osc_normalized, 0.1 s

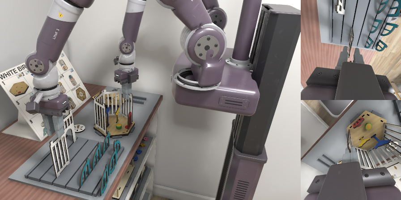R 365 -65 141, 0 0 -100, 50 87 0, 3. L 457 313 179, -3 -1 -100, -100 0 3, 20. Base. Camera 29 847 625, 22 -86 -46, -96 -27 4

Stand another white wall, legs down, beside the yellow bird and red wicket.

[0.000, 0.000, 0.000, 0.000, 0.000, 0.000, 1.00, 0.000, 0.000, 0.000, 0.000, 0.000, 0.000, 0.57, 0.000, 0.000, 0.000]
